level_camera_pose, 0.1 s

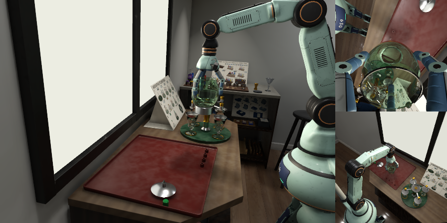R 177 230 1035, 0 100 -2, -94 1 34, 112, tips 0 -63 148, 55 31 148, -56 32 147. Base. Camera 562, 1 31 95, 100 -4 0
R544557509500600498406501534112t500500500i500500500m500500500 B500500500

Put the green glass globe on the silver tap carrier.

R547555522500600499407501536097t500519500i471486499m530485499
